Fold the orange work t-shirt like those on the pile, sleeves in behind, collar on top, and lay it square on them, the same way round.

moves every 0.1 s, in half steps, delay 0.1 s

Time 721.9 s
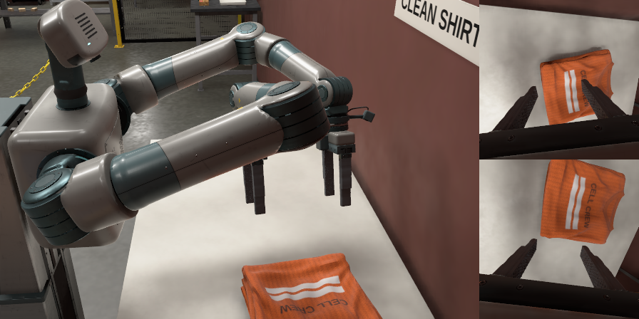C529 R509664492507595470520469407090e521576433 L561664501506595470520469407091e506588588

hold
hold
hold
hold
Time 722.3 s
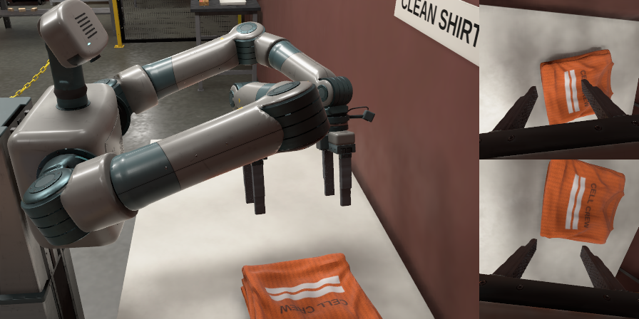C529 R509664492507595470520469407090e521576433 L561664501506595470520469407091e505588588

hold
hold
hold
hold
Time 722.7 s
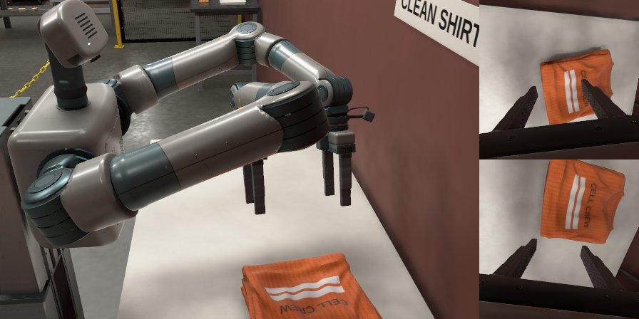C529 R509664492507595470520469407090e521576433 L561664501506595470520469407091e505588588

done
